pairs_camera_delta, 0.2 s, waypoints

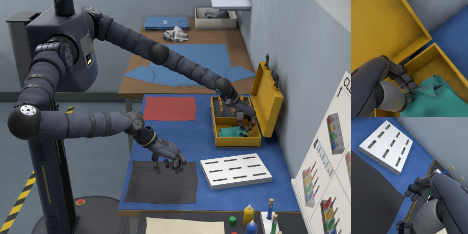R -25 176 1393, 2 88 48, 99 -7 9, 46, tips 15 16 124, 24 78 125, 6 77 125, -10 40 66, -22 39 60. L 299 52 1788, 1 88 48, -100 0 2, 0, tips 13 -41 124, 23 -55 123, 6 -54 126, -10 -43 56, -22 -42 51. Base. Camera 946, -1 -88 -48

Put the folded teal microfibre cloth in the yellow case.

R: position x=+0 y=+0 z=+0 grip=+1 thumb thumb_x=+0 thumb_y=+0 thumb_z=+0 index index_x=+0 index_y=+0 index_z=+0 middle middle_x=+0 middle_y=+0 middle_z=+0 little little_x=+0 little_y=+0 little_z=+0 | L: position x=+3 y=+5 z=+3 rotation rx=+0.1 ry=+0.0 rz=-0.2 thumb thumb_x=+5 thumb_y=-29 thumb_z=-14 index index_x=-2 index_y=+8 index_z=-4 middle middle_x=-1 middle_y=+18 middle_z=-10 ring ring_x=+0 ring_y=+0 ring_z=+0 little little_x=+0 little_y=+0 little_z=+0 | base forward=+0 left=+0 turn_left=+0.0
